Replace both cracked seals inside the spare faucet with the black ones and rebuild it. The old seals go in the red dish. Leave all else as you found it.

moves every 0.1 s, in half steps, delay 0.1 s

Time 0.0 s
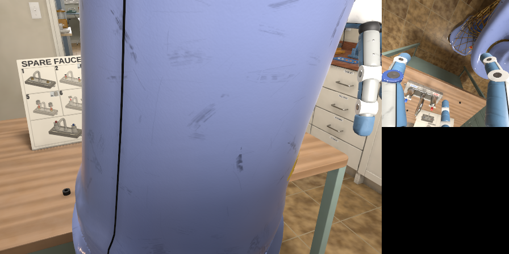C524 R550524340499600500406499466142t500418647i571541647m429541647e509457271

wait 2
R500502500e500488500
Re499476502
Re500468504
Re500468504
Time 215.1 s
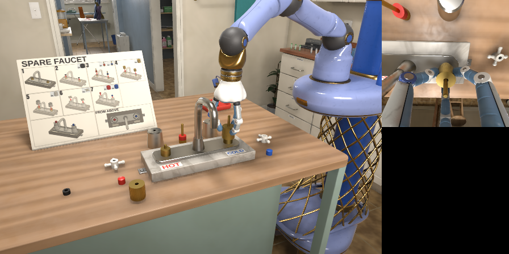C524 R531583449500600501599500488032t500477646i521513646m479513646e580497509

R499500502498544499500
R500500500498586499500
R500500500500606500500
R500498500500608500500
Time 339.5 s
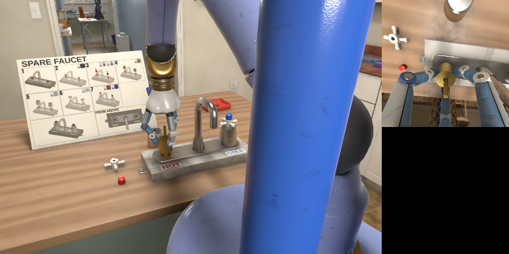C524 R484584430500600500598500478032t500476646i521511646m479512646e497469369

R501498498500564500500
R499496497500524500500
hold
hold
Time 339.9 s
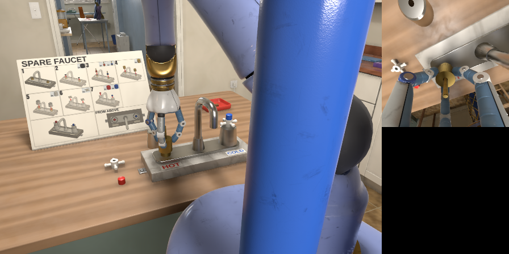C524 R484584430499600500582500442032t500476647i521511646m479512646e495470367

R499498497501494498500t500510496i487494494m511493495
R501498498501490498500t500503499i495498499m504497499
R501496498498488499500t500499500i501500500m499500500
R499498497498482499500t500499500i501500500m499501500
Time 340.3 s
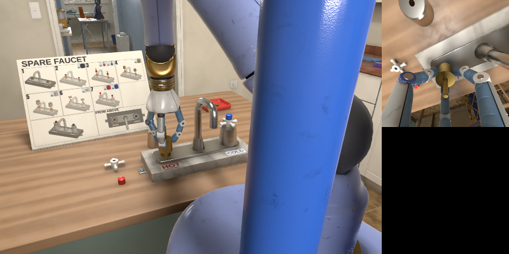C524 R484584430500600500584500445033t500475647i521512647m478511647e495470368

R499498497500448500500t500498500i502501500m499502500
R501500498500412500500t500498500m498502500
R502500501500396500500t500495500i504501499m496502500
R499498502500392500500i504502499m497502500
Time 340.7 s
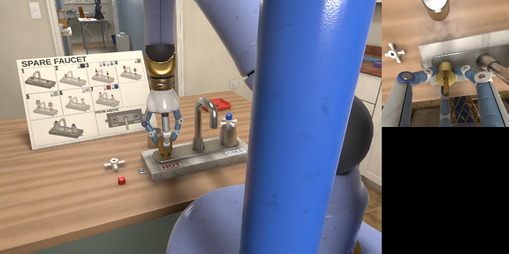C524 R484584430500600500599500488039t500473647i524514647m476513647e499468370

R500498500500392500500t500498500i503502499
R500500500500392500500i501501500
R502500501500392500500
R502500501500392500500
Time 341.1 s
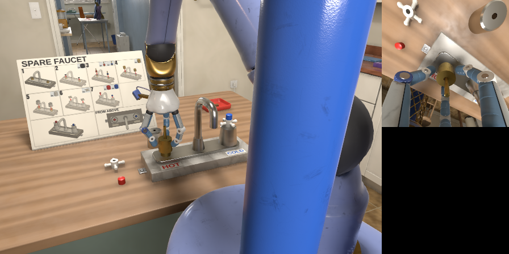C524 R484584430500600500577500563045t500470647i527515646m474515647e505466373

R500500500500392500500
R500498500500392500500
R500498500501392498500
R500500500501392498500
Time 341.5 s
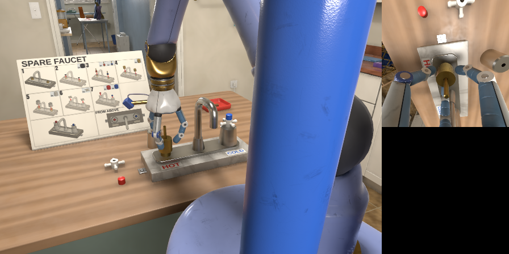C524 R484583430500600500508500600045t500470647i527515647m474515647e511466376

R500500500498392499500
R502500501498392499500
R502500501500392500500
R500500500500392500500
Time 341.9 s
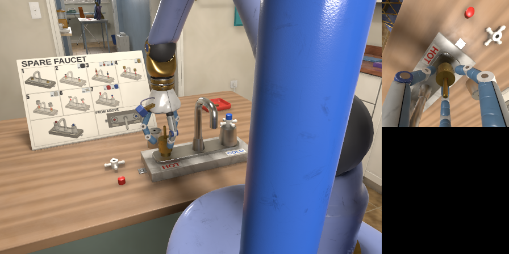C524 R484584430500600500433500575045t500470647i527515647m474515647e517466380

R500498500500392500500
R500498500501394498500
R500500500501394498500
R500500500500392500500
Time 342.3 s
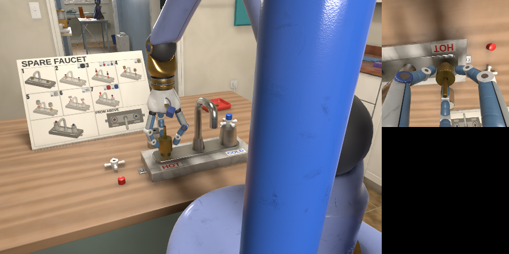C524 R484583430500600500400500504045t500470647i527515647m474515647e523466383

R500500500498392499500
R500500500501400498500
R500500500500436500500
hold
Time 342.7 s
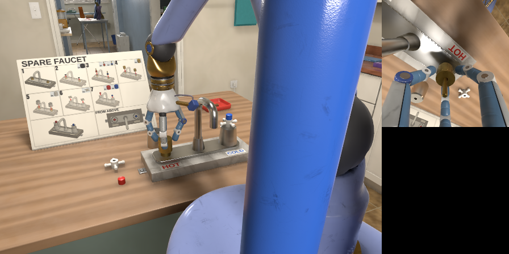C524 R484583430500600500424500435045t500470647i527515647m474515647e528468386

hold
hold
Rt500504500i498499500m502499500
R500500500501504498500t500506500i496498500m504498500
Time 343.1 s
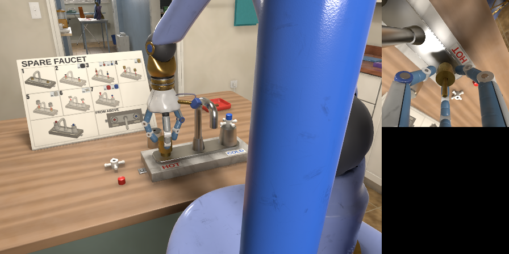C524 R484584430500600500426500432044t500471647i527515647m474515647e528468387

R500500500501506498500i496498500m504498500
R500498500500506500500t500506500i496498500m504498500
R502498501500504500500t500501500i496498500m504498500
R500500500500512500500i496498500m501500500
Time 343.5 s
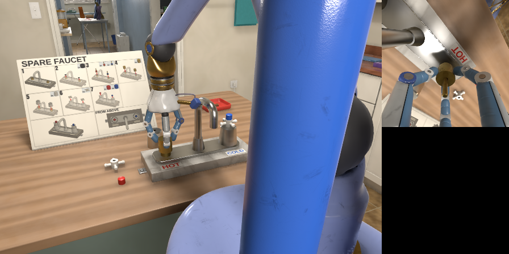C524 R484583430500600500424500435035t500475647i523513647m477513647e527468386

R500500500500548500500t500504498i497498498m504497498
R500500500500586500500t500510496i491495496m510493496
R500500500500604500500t500515494i485492492m516490492
R500498500502608501500t500515494i483492492m516489492
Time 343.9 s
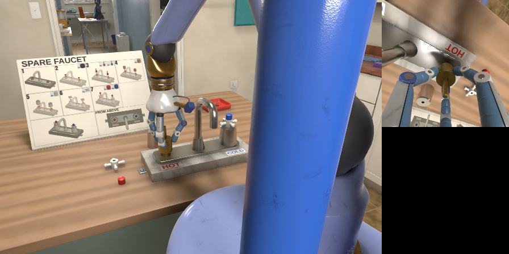C524 R484584430501600500401501483032t500477646i522512646m479513646e523467384

R500498500502608501500
R500498500499608502500
R499498502499608502500
R499498502500610500500m515488492
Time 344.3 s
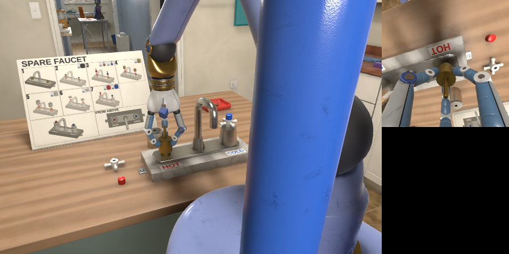C524 R484584430500600499419501559032t500477646i522512646m480513646e518466381

R499498502500610500500
R499498502502608501500
R499498502502608501500
R499498502500608500500
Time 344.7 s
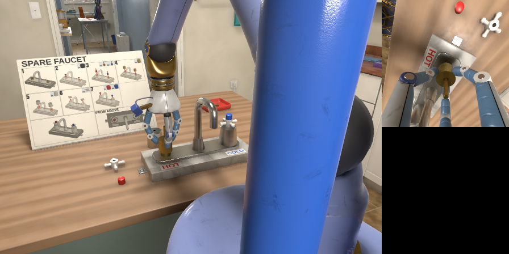C524 R484584430500600500487500599031t500477647i522512646m479512646e512466377

R501498503499608502500
R502496501502608501500
R502496501502608501500
R502498501502608501500
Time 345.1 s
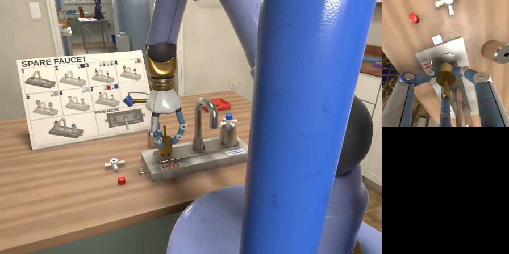C524 R484584430500600499562501578031t500477647i521512646m479512646e506467374

R502498501500610500500
R502496501500610500500
R502496501500608500500e465508477
R503498499500608500500
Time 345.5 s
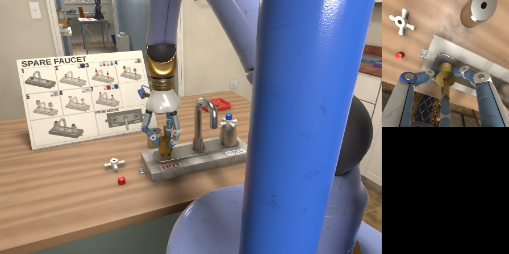C524 R484584430499600499600501509031t500477647i521512646m479512646e500468371

R501498498501608498500i484494493m515489492
R501496498501600498500
R503496499500564500500
hold
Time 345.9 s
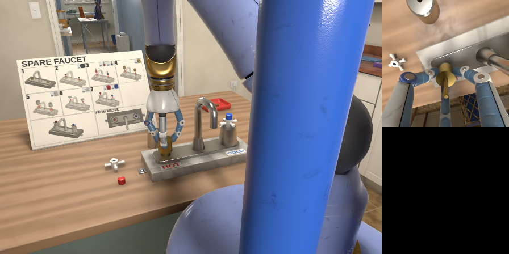C524 R484584430499600500583500445031t500477647i521512646m479512646e494470367

hold
hold
R501496498501496498500t500507498i492496497m508495497
R501496498501492498500t500499500i500499500m501500500
R501496498500488500500i501500500m499500500
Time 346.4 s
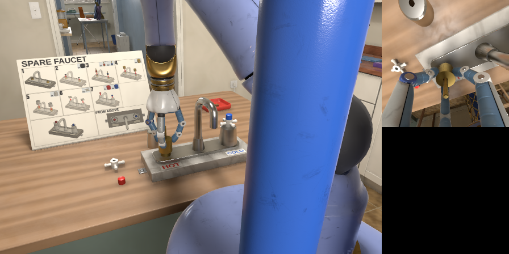C524 R484584430500600500583500444032t500477647i521512646m478512647e494470367

R501498498500482500500t500499500i501501500m499501500
R501498498500452500500t500499499i501501499m499501499
R500500500500418500500t500498499i502501499m498502499
R502500501500400500500t500494499i505502500m496503500
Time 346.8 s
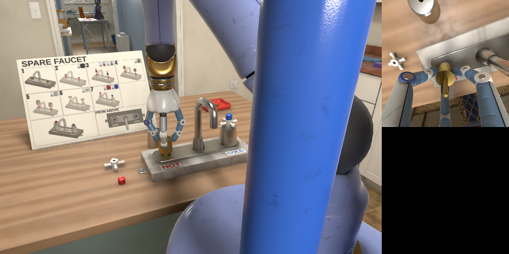C524 R484583430500600500595500468037t500474647i523514646m477513646e497469369

R502500501500398500500i505502500
R500498500500398500500t500497500i502501500m498501500
R500498500501398498500
R500500500500398500500i499500500
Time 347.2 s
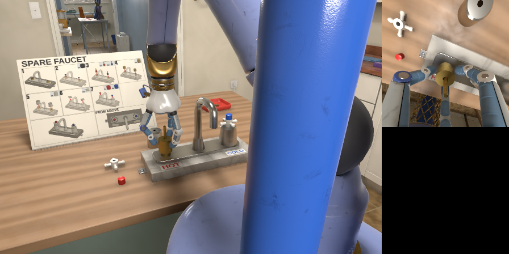C524 R484583430500600500591500542046t500469646i527515646m473515646e503467372

R500500500500398500500
R502500501500396500500m500501500
R500500500500398500500
R500498500500398500500
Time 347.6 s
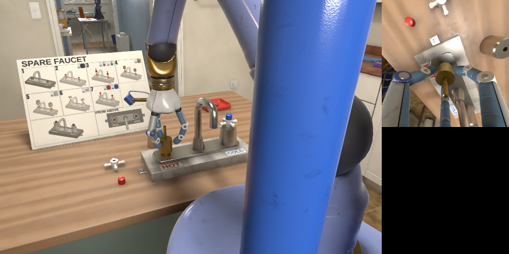C524 R484584430500600500536500593045t500469646i526515646m474515646e509466375

R500498500501398498500
R500500500499398497500
R500500500498398499500
R502500501500398500500
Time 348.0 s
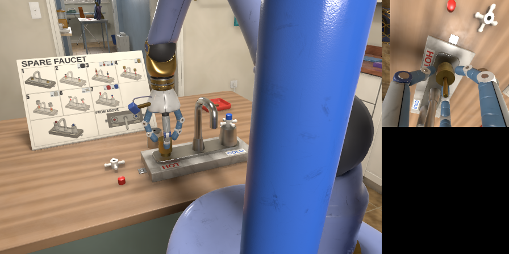C524 R484584430501600500461500592045t500469646i526515646m474515646e514466378

R502498501500406500500
R500498500500440500500
R498500499500478500500
hold
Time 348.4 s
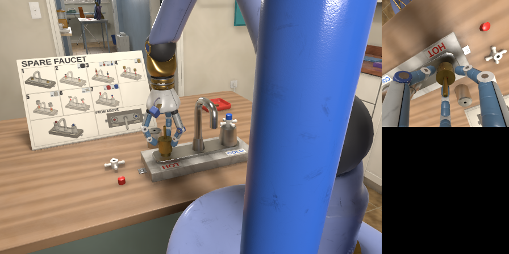C524 R484583430500600500419500558045t500469646i526515646m474515646e517466380

hold
Rt500502500i499499500m501499500
R501500498500504500500t500504500i497498500m503498500
R501500498500506500500t500504500
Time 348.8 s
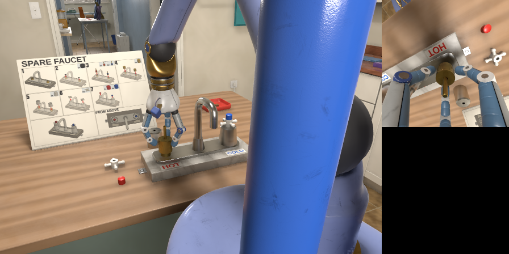C524 R484584430500600500419500559044t500470646i526515646m474515646e517466380

R501500498498506499500t500504500i497498500m503498500
Rt500504500i497498500m503498500
R500498500500510500500t500504500i497498500m503498500
R500498500501542503500t500504500i497498500m499500500
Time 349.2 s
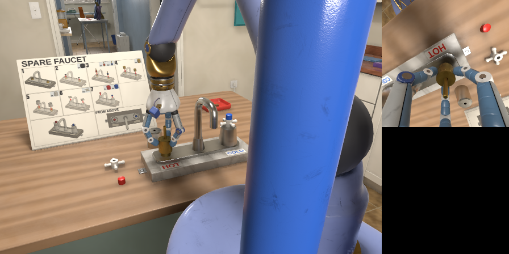C524 R484584430501600499421501562036t500475646i523513646m477513646e517466380

R500500500499576502500t500503499i496498499m504498499
R500500500500592500500t500509496i488494495m512492495
R500500500500596500500t500515493i480490490m520488490
R500500500500596500500t500517492i478489488m521487488
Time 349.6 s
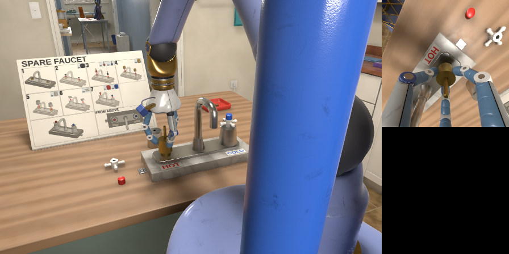C524 R484584430500600499465501594033t500476646i522512646m478513646e513466377

R500498500500596500500i479489489m520488489
R500498500500596500500
R500498500502592501500
R500498500502580501500
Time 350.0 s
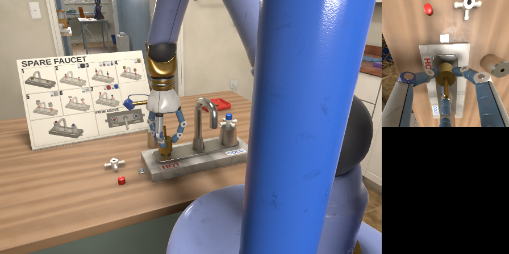C524 R484584430500600499535501594032t500477646i521512646m479512646e507466375

R501498498500568500500
R503498499500562500500
R503498499500560500500
R503498499500560500500
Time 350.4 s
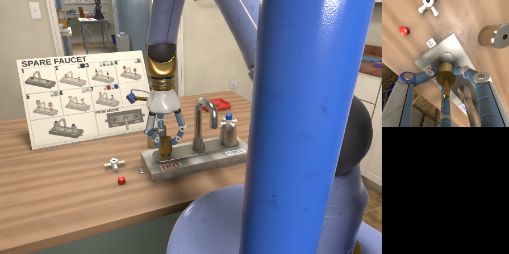C524 R484584430500600500576500565032t500477646i522511646m479513646e504467372

R501498498500560500500
R501498498500560500500i478491489m518488490
R503498499500560500500
R503498499500560500500
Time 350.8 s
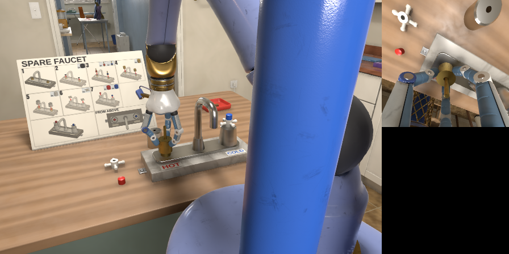C524 R484584430500600500597500525032t500477646i522511646m480513646e501468371

R503498499500560500500
R503498499500560500500t500516493i477493489m517486490
R503498499500558500500
R503498499500544500500i474498489m515483490
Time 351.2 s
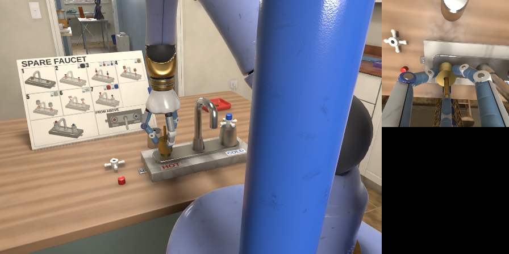C524 R483584430499600500598501482032t500477646i524507646m481515645e497469369

R503498499500530500500
R503496499500524500500i472502489m513482491
R501498498500494500500
Ri472504489m513479490
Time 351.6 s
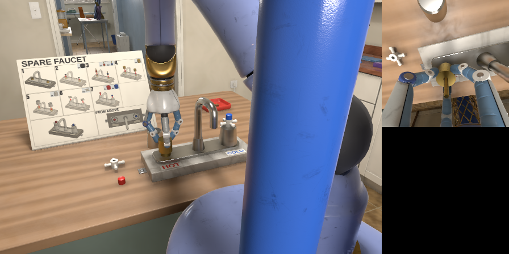C524 R484584430500600500593500462031t500477646i523508645m482515645e496469368

Ri475499489
hold
Ri478494490
R500500500
hold
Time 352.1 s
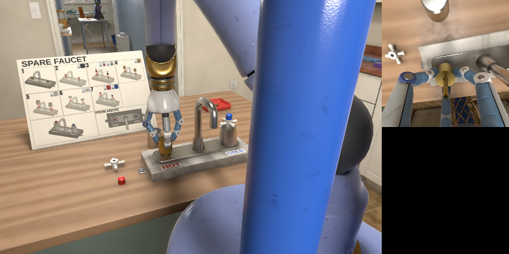C524 R484584430500600500595500469031t500477646i519513645m480514646e496469369

hold
hold
R500500500500500500500i479494490m514480490
hold
hold
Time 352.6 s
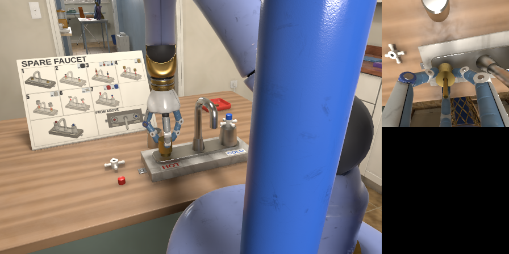C524 R484584430500600500595500470031t500477646i519513645m479513646e496469369

hold
R499500497500500500500t500513494i484494492m514485492
Rt500505498i493498498m505494498
R499498497t500499500i500501500m500501500
R499496497t500499500i501501500m499501500
R499486497500502500500t500499500i501501500m498501500
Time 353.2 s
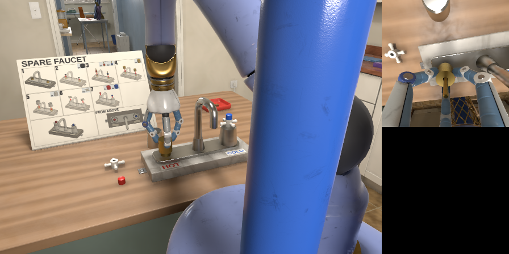C524 R484584430500600500595500470033t500476646i521513646m479514646e496469369

R501472498t500498500i501501500m498501500
R500454500t500495500i503502500m495502500
R500444500t500488500i509505500m490505500
R500440500t500488500i510505500m490504500
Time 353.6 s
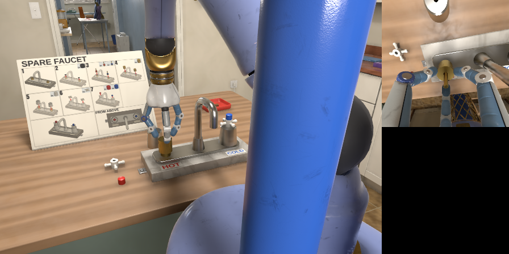C524 R484578430500600500595500469039t500473647i523514646m477515646e498467366

R499442502500494500500t500492500i508504500
R498456508500464500500
R496472516500432500500i502501500
R490484531500414500500
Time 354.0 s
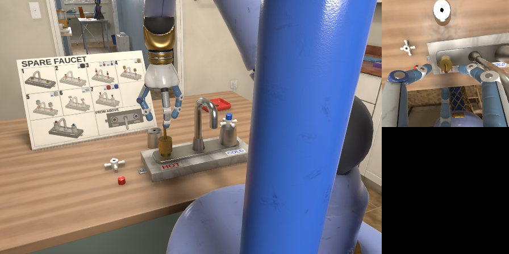C524 R483566431499600501599501487060t500461647i533519646m467519646e503462364

R486492540498410499500
R482500547498412499500
R483506550500412500500
R484512548502412501500
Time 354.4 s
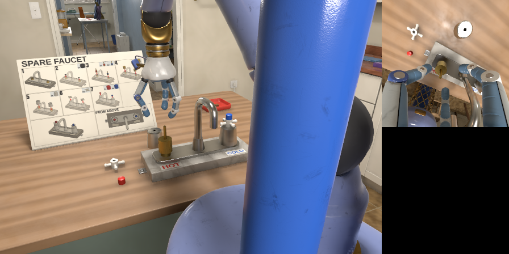C524 R480565440500600499587501550061t500461647i533520646m467519646e504467373

R484516548502410501500
R484518548500410500500
R485522546500412500500
R485526544502412501500
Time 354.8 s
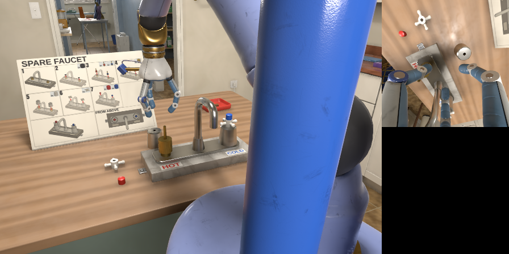C524 R476568450500600499537501593061t500461647i533520646m467519646e505474383

R486530543502412501500
R487534538502412501500
R487538534502412501500
R490538527502410501500
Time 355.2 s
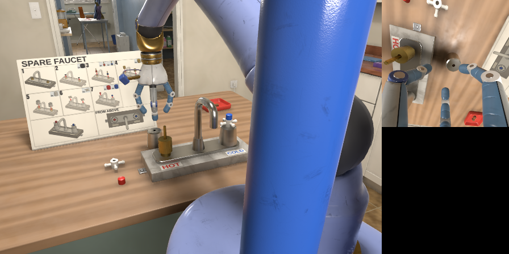C524 R473575458500600499473501596061t500461647i533520646m467519646e506483392

R494538520500410500500
R496534512500412500500
R497526505502412501500
R499516502502412501500
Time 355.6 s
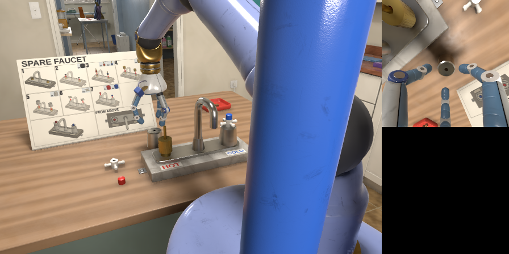C524 R472583462500600499419501559061t500461647i533520646m467519646e508489397

R502510501501418498500
R500504500501448498500
R500500500500480500500
hold
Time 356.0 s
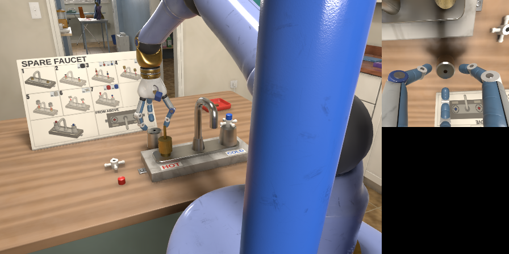C524 R472585462501600500401501515061t500461647i533520646m467519646e510490399

hold
hold
R500516500
R502532501
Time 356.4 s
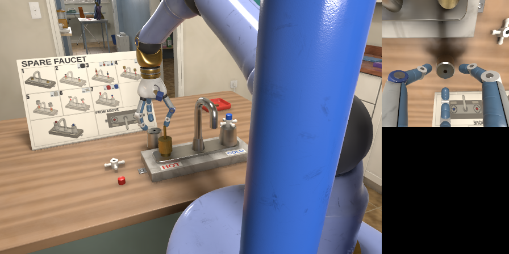C524 R472586462500600500401500515061t500461647i533520646m467519646e510490399

R502540501
R502540501
R500530500
R500518500502502501500
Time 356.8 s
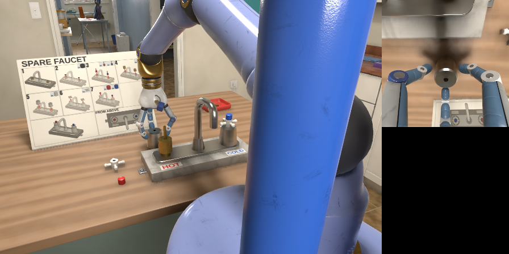C524 R472593463500600500401500515061t500461647i533520646m467519646e510494401

R500508500
R500502500
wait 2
Rt500503500i498498500m502499500
Rt500505500i496497500m503498500
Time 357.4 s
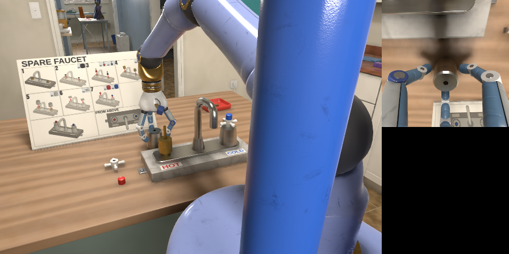C524 R472595463500600500401500516060t500462647i533519646m467519646e509495401

Rt500505500
Rt500505500i496498500m503498500
Rt500505500i496498500m503498500
Rt500505500i496498500m503498500
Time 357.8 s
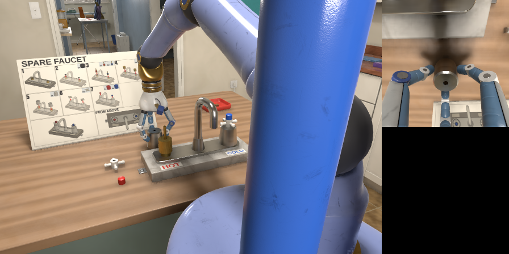C524 R472595463500600500401500516050t500468647i528517646m471517646e509495401

Rt500505500i496498500m503498500
Rt500501500i500499500m500500501
Rt500504499i496497499m504498499
Rt500507497i491495497m509495497
Rt500510497i488493496m512493496
Rt500509497
